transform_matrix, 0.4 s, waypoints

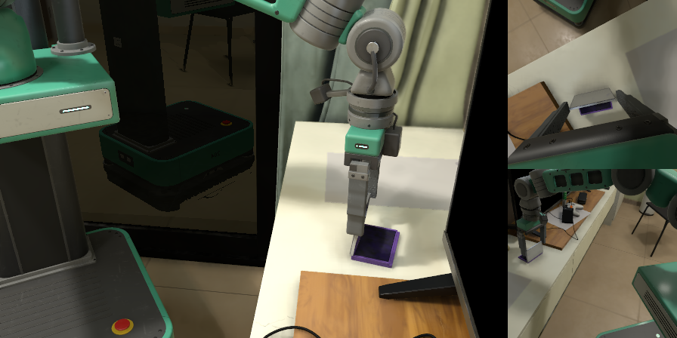R 519 473 69, 1 1 -100, -68 74 0, 104. Camera 1062 22 500, -80 39 -47, 44 90 -1
matrix: -0.736 -0.677 0.012 0.519 -0.677 0.736 0.010 0.473 -0.016 0.000 -1.000 0.069; gripper: 0.104

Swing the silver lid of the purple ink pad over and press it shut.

matrix: -0.728 -0.677 0.111 0.514 -0.669 0.736 0.102 0.468 -0.151 0.000 -0.989 0.090
